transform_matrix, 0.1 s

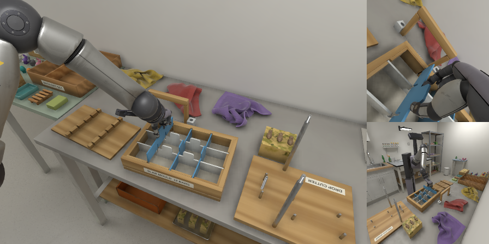R 310 -536 111, -3 3 -100, 81 -59 -4, 20, tips 12 16 104, 12 59 105, 6 38 53, -9 37 47. Base. Camera -239 -484 651, 71 -17 -68, -25 -97 -2
matrix: 0.588 0.808 -0.027 0.310 0.809 -0.587 0.026 -0.536 0.005 -0.037 -0.999 0.111; gripper: 0.020; thumb: 0.012 0.016 0.104; index: 0.012 0.059 0.105; middle: 0.006 0.038 0.053; ring: -0.009 0.037 0.047
base: 0.000 0.000 0.000

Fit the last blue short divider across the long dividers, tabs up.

matrix: 0.588 0.809 0.004 0.308 0.809 -0.588 0.008 -0.535 0.009 -0.002 -1.000 0.107; gripper: 0.005; thumb: 0.013 0.026 0.102; index: 0.014 0.050 0.103; ring: -0.009 0.036 0.047
